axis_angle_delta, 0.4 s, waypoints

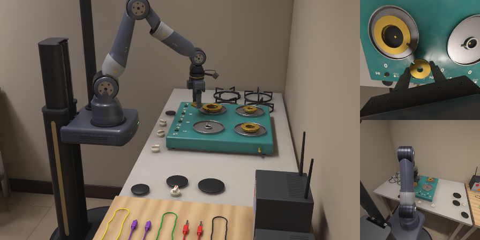R 451 125 964, 0 1 -100, 37 -93 -1, 50. Base. Camera 650 -1717 1650, -14 91 -38, 99 15 0

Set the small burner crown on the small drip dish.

position: 3.2 -5.4 0.1; rotation: -0.01 -0.01 1.00 26.7; gripper: 3.7
